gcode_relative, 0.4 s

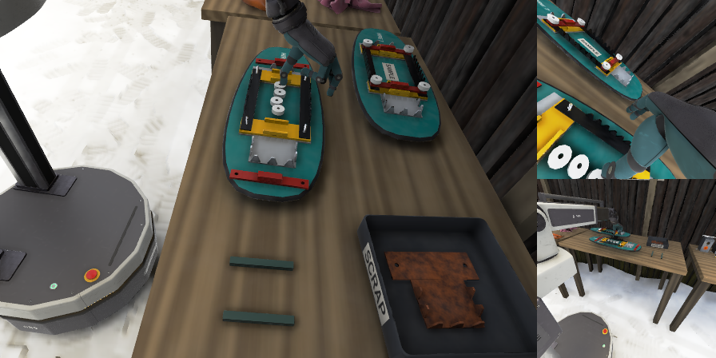R 769 13 948, -1 -3 -100, 100 -2 -1, 89, tips 17 -6 122, 22 101 120, 6 95 124, -9 31 78, -19 32 70. Base. Camera 705 -640 1338, 1 68 -73, 99 10 10

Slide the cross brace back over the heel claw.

G91 G1 X-0.7 Y2.7 Z0.0 A0.0 B0.0 C-1.5 S93.1
M100 (thumb) -2.1 4.0 0.2
M100 (index) 1.0 -1.7 1.0
M100 (middle) -0.2 -3.2 -0.1
